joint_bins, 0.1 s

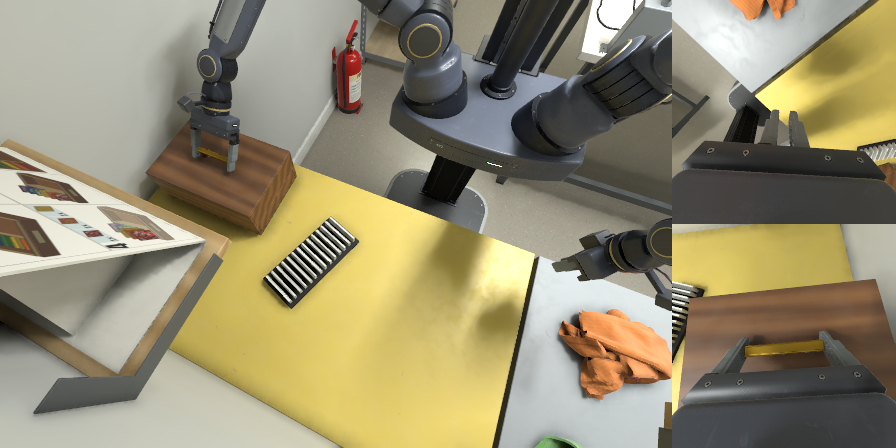R joints 74 38 24 88 23 22 -85, 442 -596 140, 62 0 -79, 0 -100 0, 100. L joints -16 33 -37 117 15 39 20, 369 250 152, -8 -19 -98, 75 -66 7, 14. Torso joints 584. Base. Camera 740 -70 801, -36 -21 -91, -43 90 -4

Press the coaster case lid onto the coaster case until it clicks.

128 128 128 128 128 128 128 209 128 128 128 128 128 128 128 32 128 128 128 128
